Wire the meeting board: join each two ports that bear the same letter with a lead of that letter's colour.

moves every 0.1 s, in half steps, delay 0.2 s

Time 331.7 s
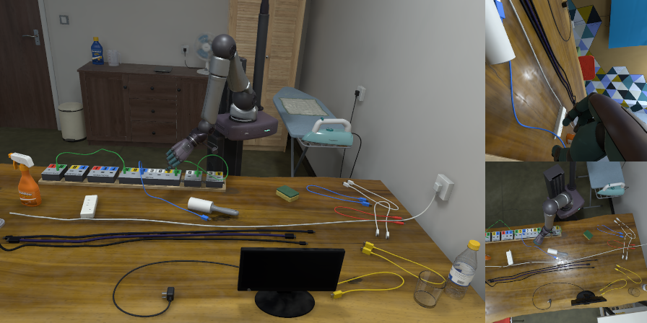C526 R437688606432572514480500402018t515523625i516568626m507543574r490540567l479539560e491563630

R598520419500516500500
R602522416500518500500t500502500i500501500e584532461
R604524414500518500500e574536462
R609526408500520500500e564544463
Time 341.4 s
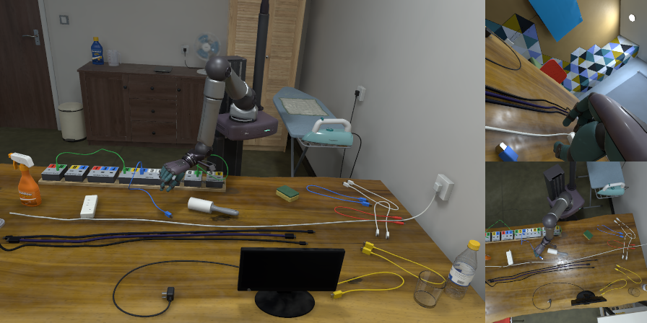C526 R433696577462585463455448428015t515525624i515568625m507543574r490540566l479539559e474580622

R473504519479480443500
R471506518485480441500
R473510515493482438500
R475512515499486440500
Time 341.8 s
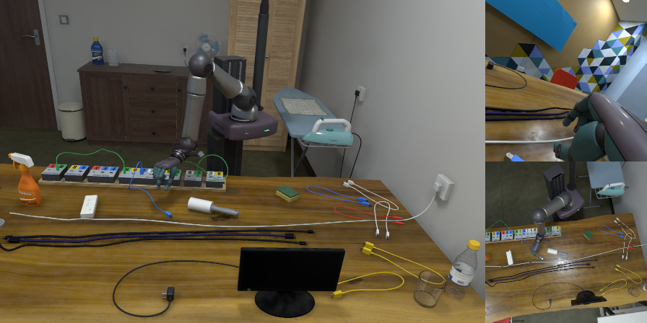C526 R431697579491585448448452429015t515525624i515568625m507543574r490540566l479539559e457581634

R477518511503488442500
R480526509507490444500
R482542509511492445500
R484562509515496447500
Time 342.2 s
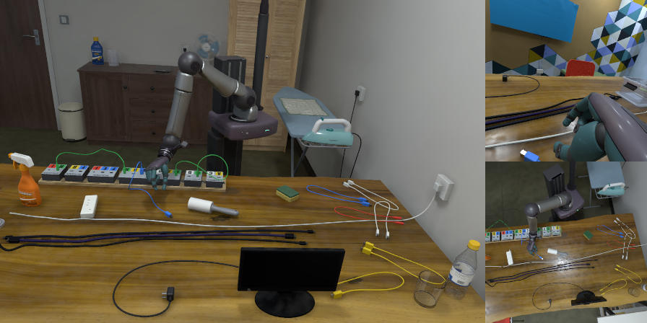C526 R427699581526581448440472425015t515525624i515568625m507543574r490540566l479539559e447584644

R488570507516498457500
R492566504510498471500
R498546502505500486500
R502524500
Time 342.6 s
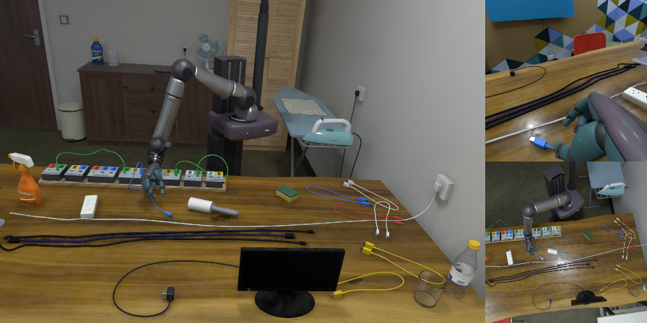C526 R425710583551573455437497422015t515525624i515568625m507543574r490540566l479539559e441594644

hold
R502500500500500500500
hold
hold
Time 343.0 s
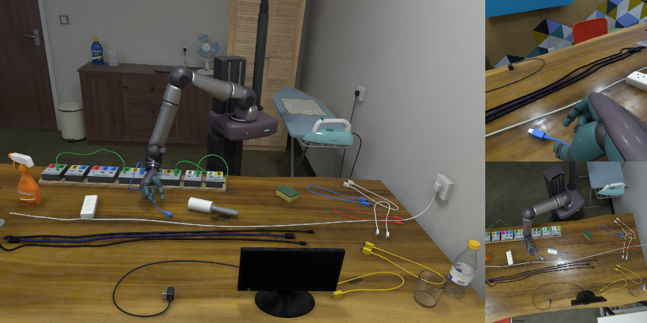C526 R425714583554572456437500422015t515525624i515568625m507543574r490540566l479539559e440597643

hold
hold
hold
R502498500
R504498500
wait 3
R513498489
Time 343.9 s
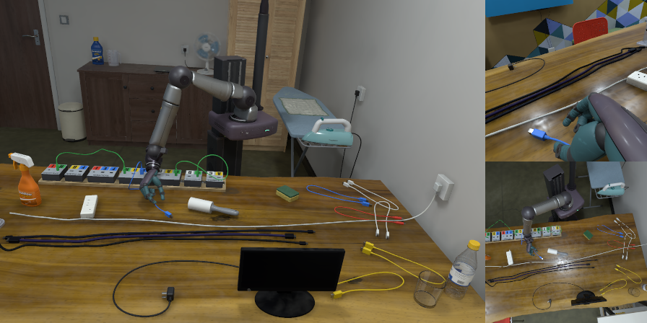C526 R426714583554572456437500422015t515525624i515568625m507543574r490540566l479539559e440597643

R527498479t501505499i501496499m500500499r500500499
R544502462t500501500i500501500m499500500r500500501
R552508455500504500500t501506499i501495499m500500499r500500499
R548522459500508502500t500511498i501490498m500500497r500500497l500500497
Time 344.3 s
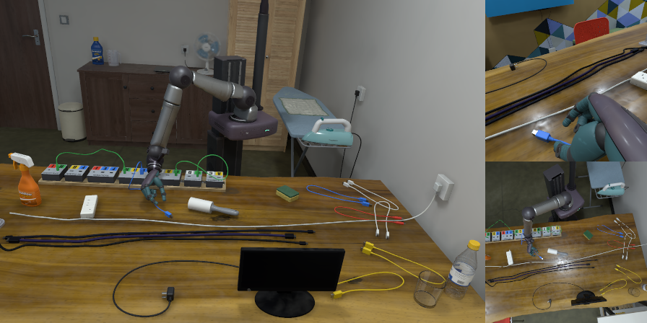C526 R429714579554572456437500422012t515528624i516566625m506543574r490540566l479539559e442597641

R535536474502510502500t501515496i502485496r500500497l501500497
R519542489502508502500t499495501i499504501m500500501r500500501l500500501
R508540498500506502500l500500502
R502528500l500500502
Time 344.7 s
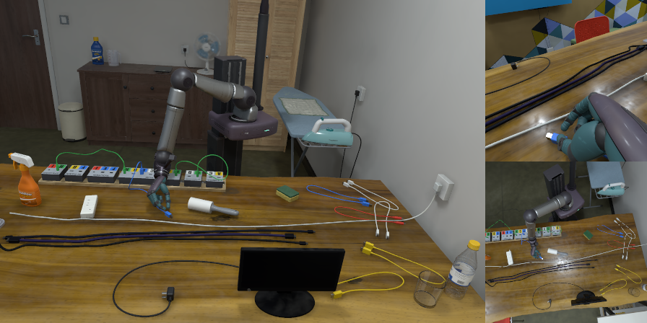C526 R436720574552572455434501425000t516538622i517557622m507543572r490540564l479539557e443600637

R502518500
R500508500
hold
hold
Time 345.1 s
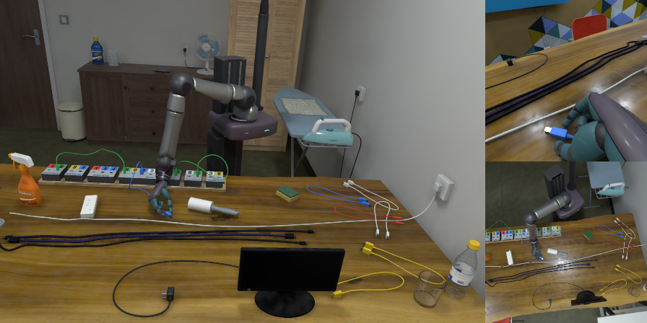C526 R436724573551573453433500426013t516527624i515567625m507543574r490540566l479539559e442604636

Rt499499500
hold
Rt499505500i500497500
Rt499504500
Rt499505500i500497500
Rt499504500i500496500
Rt498504500
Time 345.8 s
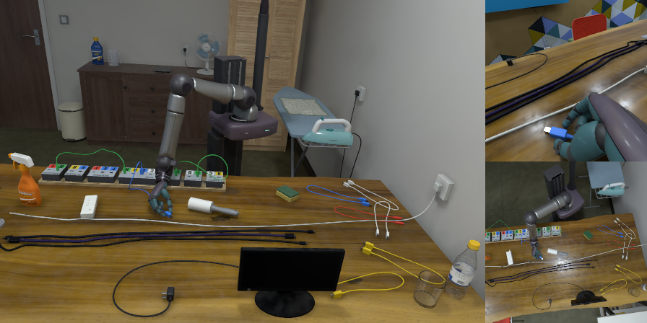C526 R436724573551572453433500426009t517530624i515565625m507543574r490540566l479539559e442604636

Rt498504500i500496500
Rt498505500i500496500
Rt498505499i500496500
Ri500497500
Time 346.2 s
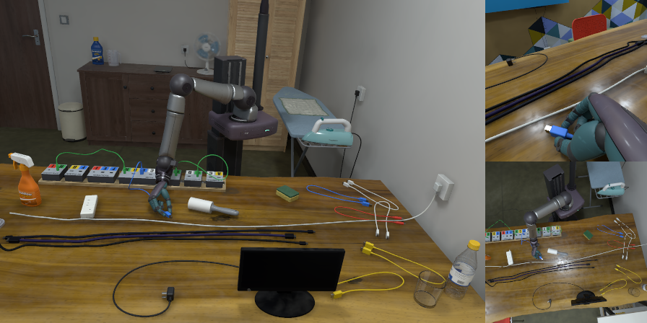C526 R436724573551572453433500426003t517533625i516561626m507543574r490540566l479539559e442604636

Rt499507498i501494498
Rt500514495i502487495m500500497r500500497l500501498
Rt501519493i503482493l501500497
Rm500500497r500500497l501501497
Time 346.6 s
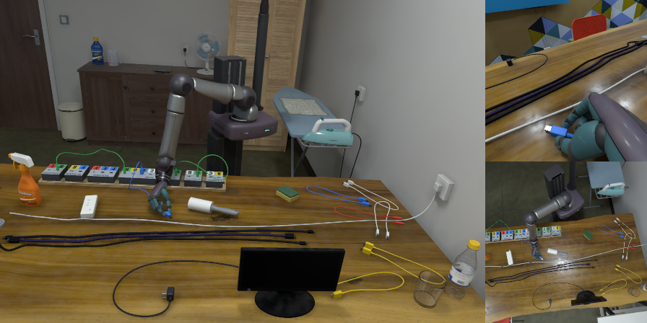C526 R436724573551572453433500426001t517535625i516559625m507543573r490540565l479539559e442604636

Rm500500497r500500497l501501498
Rm500500497r500500497l500500498
Rm500500497l500500498
Rm500500497r500500497l500500498
hold
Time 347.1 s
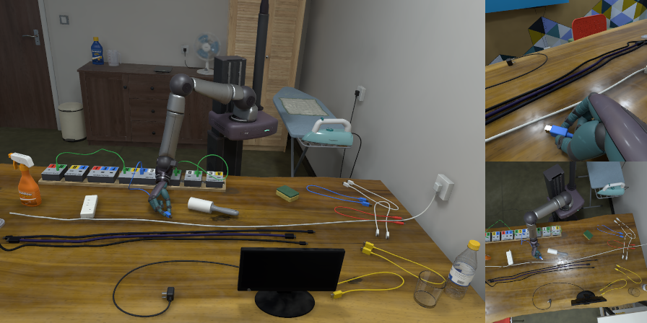C526 R436724573551573453433500426001t517536624i516559625m507543568r490540560l479540554e442604636

R502498502t501522491i504479491m500500497r500501497l500501498
R502488502502500500500t503532485i506469484m500500497
R500472502504500504500t503530486i506471485l500501498
R496436504511498511500t502522491i503478490m500501498r499501499
R490404509517494521500t501515495i502484494m500501498r499501499
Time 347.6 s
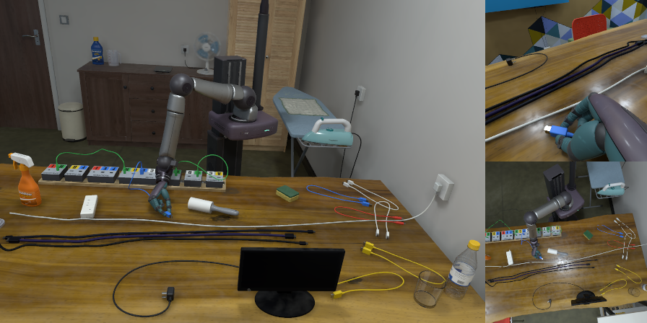C526 R436723573551573454433500426000t516536624i517559625m507544565r490541557l478541552e443602636

R483376513530490536500t501517494i503483493l500501499e579356512
R475366517539486548500t502521492i504479491m500501499r500501499e601348517
R467374524545482556500t503525489i505476489
R460392530545482560500t503528487i505473487
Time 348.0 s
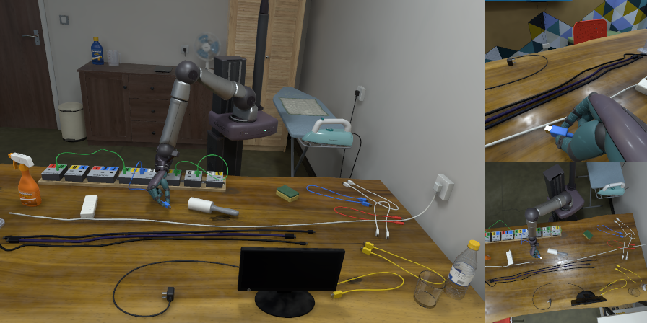C526 R432704576537587469436499423001t516536624i516559625m507545562r490542556l478542551e455580637

R448418537543482562500t504531485i506470485r500501500
R438436543541480562500t504534483i507467482
R431454552537478560500t504531485i506470484
R425466558535478558500t503527488i505473487
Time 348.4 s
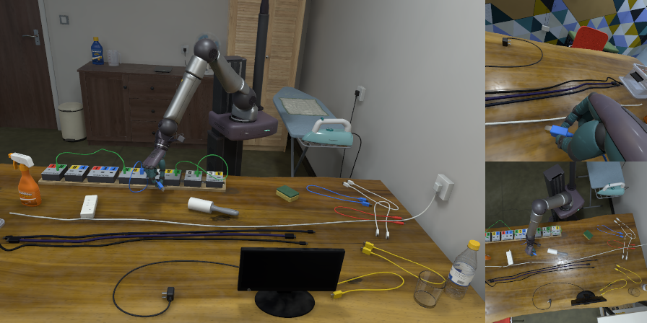C526 R424689582509599493444499417001t516537624i516559625m507545562r490543556l478542550e472564639

R415478567531478556500t502522491i504478490
R406484573527476557500t503525489i505474488
R390488582523474555500t504529487i505471486
R381492589519472553500t504532484i504468482
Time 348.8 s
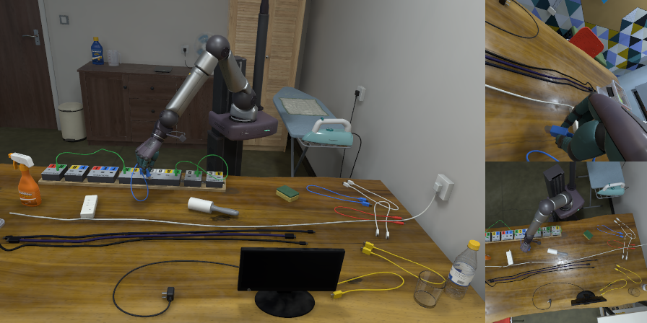C526 R409684593474596513456500410001t516536624i518559625m507545562r490543556l478542550e484565630

R373498593517470547500t504533483i506467482
R371502597512470541500e438588459
R371506599508470534500t504530485i506470484e407584487
R373510601505470526500t504531485i507468483e386578512
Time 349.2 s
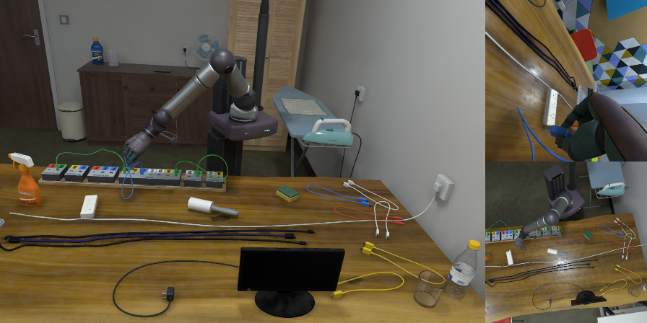C526 R387682608444581516473500404000t517537624i516559625m507545562r490543556l478542550e481579619

R373518599503468518500t503528487i505471486e368576539
R379530595501468512500t504531484i507468483e363580557
R404560577500472508500t504533483i507467482
R435584556498480504500
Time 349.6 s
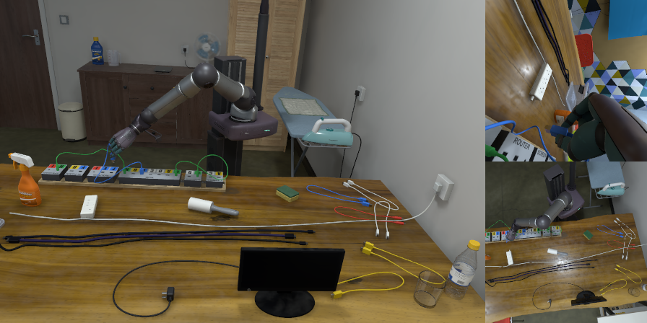C526 R363684625430571506491500400001t517537624i516559625m507545562r490543556l478542550e459593623

R468582530498488502500t503530486i506470484
R487560513t502522491i505476490r500500499
R498530504t501514495i503484494
hold
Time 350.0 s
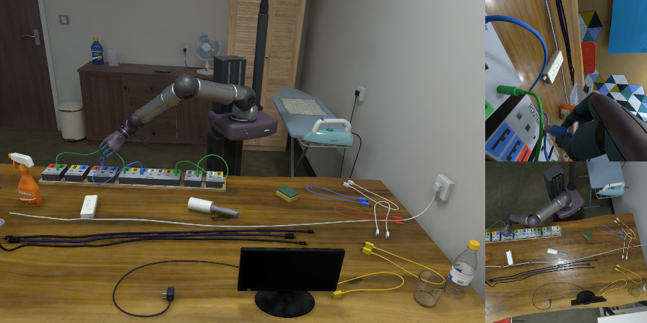C526 R352698634428570497503500400000t517537624i516559625m507545562r490543556l478542550e446607630

hold
hold
R500506498506492500500
R498512498512486497500
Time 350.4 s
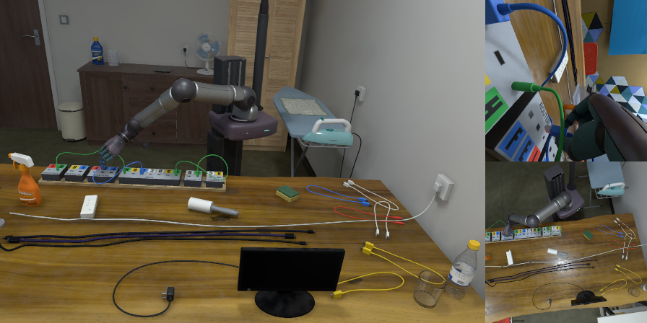C526 R351700634428569497503499400001t517536624i516559625m507545562r490543555l478542550e446608630

R498518500512486497500
R500518500
R502516500502496500500
R502512500
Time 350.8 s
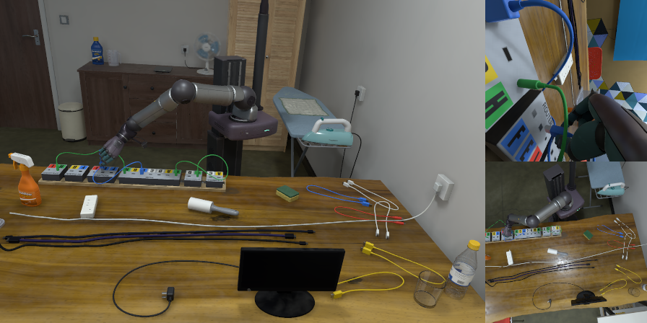C526 R351703634429571496510505401001t517536624i516559625m507545562r490543555l478542550e445610631

R502508500
R502508502
R502508502
R502510502
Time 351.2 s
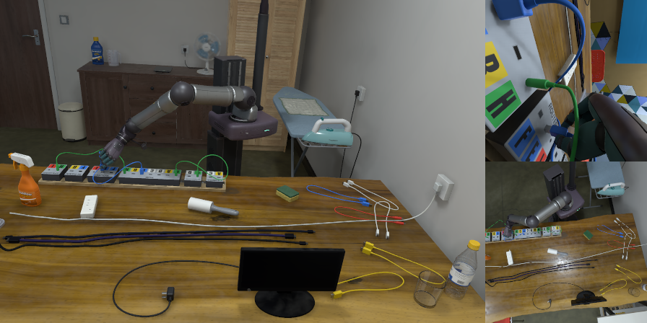C526 R351705633429570496511505401001t517536624i516559625m507545562r490543555l478542550e444612631

Rt500520492i503480492r500500501
Rt501524490i504477490
Rt502527489i505474488
Rt503530486i506471485
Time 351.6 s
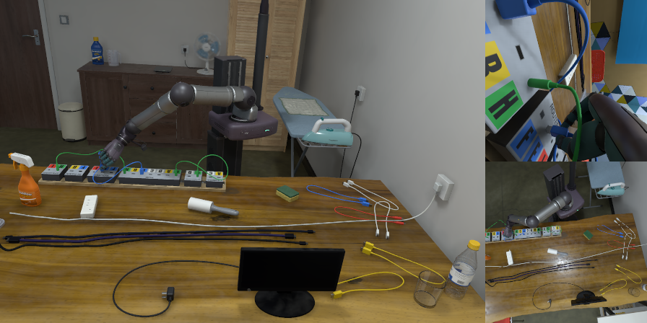C526 R351706633429570496511505401001t516536624i516559625m507545562r490543556l478542550e444612631

Rt504533484i507468483
Rt504534483i507466482
R502506504
R504508506502502500500
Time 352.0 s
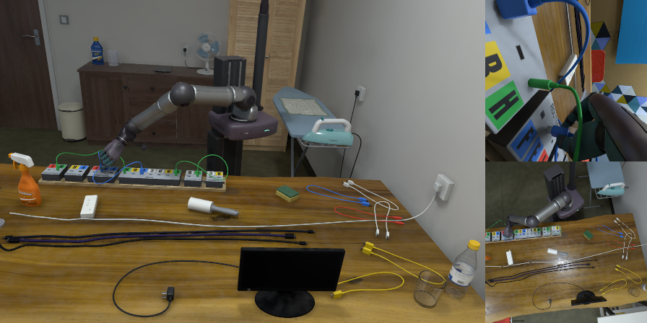C526 R351706633429570496511505401000t515537624i516559625m507545562r490543556l478542550e444612631

R504510506
R504514506
R502514506
R502516506500502498500
R502518506
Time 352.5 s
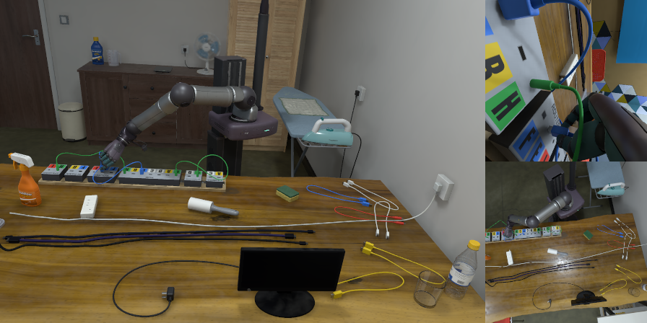C526 R351706634429570496511505401000t515537624i516560625m507545562r490543556l478542550e444613631

R502520506
hold
hold
hold
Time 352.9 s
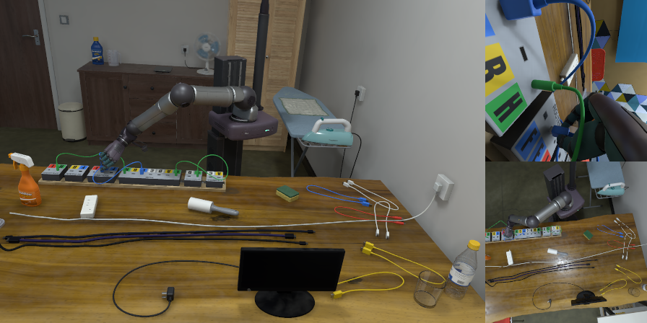C526 R351707634429570496510505401000t515538624i516560625m507545562r490543556l478542550e444613631

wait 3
R502518508502502498500
R502520508
R502524508
R502526508
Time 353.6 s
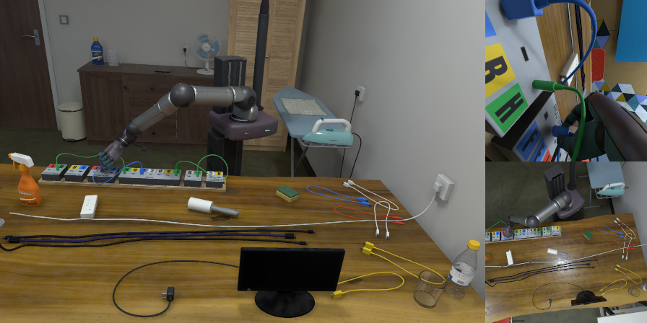C526 R351707634429570496509504401000t514538624i516560625m507545562r490543556l478542550e444613631

R500526506
R502520506
hold
hold
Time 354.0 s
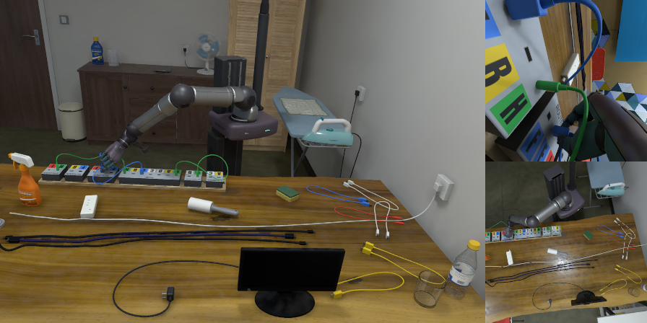C526 R351708634429570496509504401000t514538624i516560625m507545562r490543556l478542550e443614631

R502510502504500498500t505530485i506468484m500500501l501499501
R504498500t503513494i503484493m499500504r500499504l500500503
R518478499t501494500i500503499m500499506r500497508l501498506
R534458502t501487501i500510500m500499506r500498505
